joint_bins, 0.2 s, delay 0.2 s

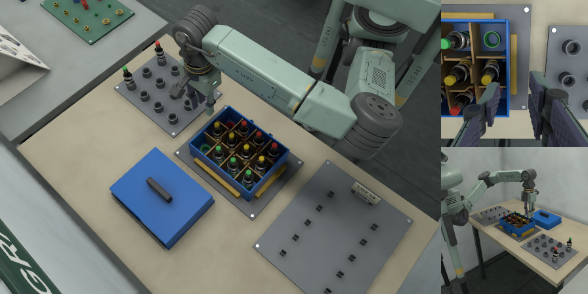R joints -21 110 74 106 66 98 -83, 582 -266 151, 0 0 -100, -13 -99 0, 31. Torso joints 583. Base. Camera 973 79 890, -38 -29 -88, -57 82 -2

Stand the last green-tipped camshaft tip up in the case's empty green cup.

157 130 139 103 131 127 126 65 128 128 128 128
